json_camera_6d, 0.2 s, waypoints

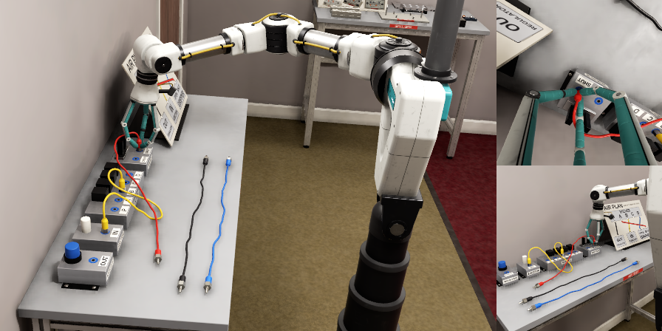R -322 -63 1812, -18 86 47, -4 47 -88, 8, tips 0 -12 197, 8 3 197, -8 7 198. Base. Camera 894, 7 -88 -47
{"arm": {"position": [-0.322, -0.063, 1.812], "rotation": [0.983, 0.178, 0.053, -0.038, 0.473, -0.880], "gripper": 0.008, "thumb": [0.000, -0.012, 0.197], "index": [0.008, 0.003, 0.197], "middle": [-0.008, 0.007, 0.198]}, "base": [0.000, 0.000, 0.000]}

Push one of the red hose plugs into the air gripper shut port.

{"arm": {"position": [-0.323, -0.064, 1.814], "rotation": [0.985, 0.166, 0.047, -0.038, 0.474, -0.880], "gripper": 0.034, "thumb": [0.000, 0.011, 0.188], "index": [-0.026, -0.015, 0.180], "middle": [0.026, -0.015, 0.180]}, "base": [0.000, 0.000, 0.000]}
